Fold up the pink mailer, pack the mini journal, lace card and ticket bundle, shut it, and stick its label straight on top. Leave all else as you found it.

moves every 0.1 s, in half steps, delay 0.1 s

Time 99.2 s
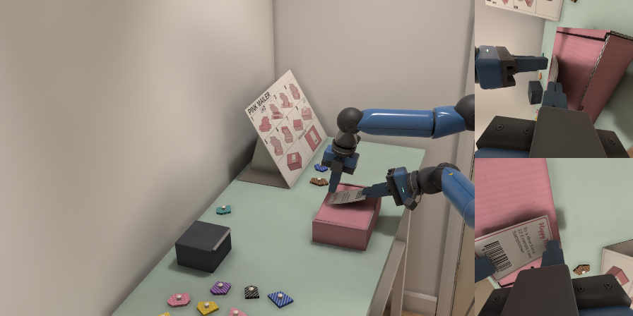C527 R560720620481598508410480538000e649655603 L581717608414537535534593486000e633677510

R500516500 L504516499
hold
hold
L498500501500500500500
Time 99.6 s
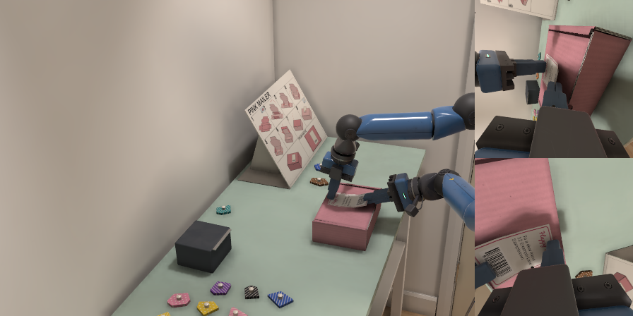C527 R559724618481598508410479538000e648654603 L582721608414537535534593486000e633677510

hold
hold
hold
L500500500500500500510
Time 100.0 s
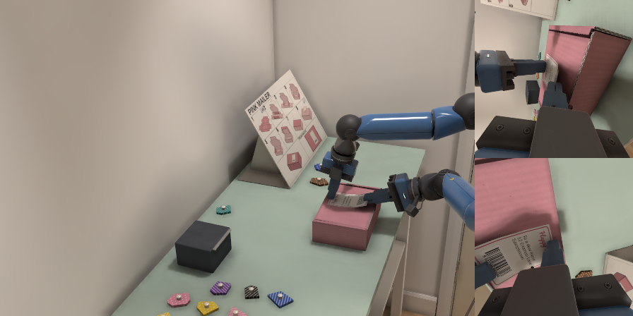C527 R559724618481598508410479538000e648654603 L582721608414537535534593486000e633677510

L500500500500500500509
hold
hold
hold
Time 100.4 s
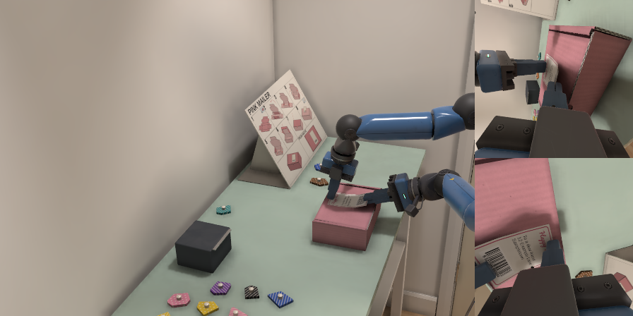C527 R559724618481598508410479538000e648654603 L582721608414537535534593486007e633677510

hold
hold
L515500494499502498500
L535498485
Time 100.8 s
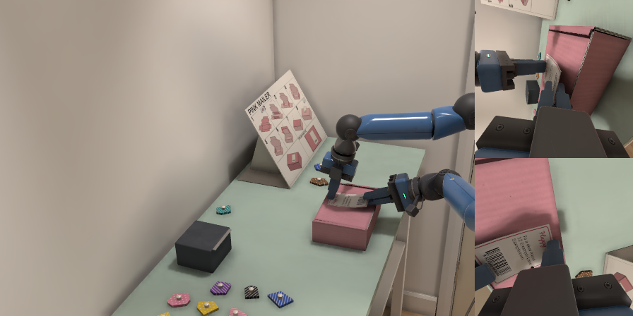C527 R559724618481598508410479538000e648654603 L582721608414537535534593486008e633677510

L547500476
L546504472
L531524476
L510542485
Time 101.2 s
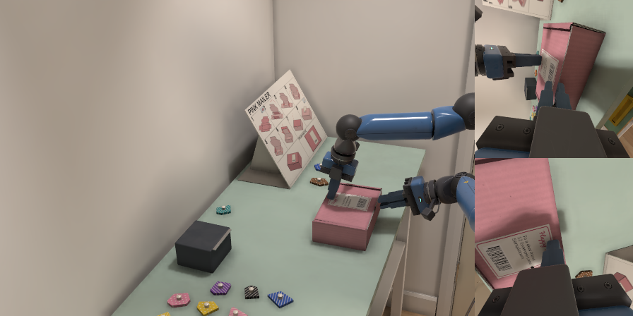C527 R559724618481598508410479538000e648654603 L592722602415537536535593486008e631677506

L490542495
R502508499 L478530504
R519508492 L483516505
R541508484
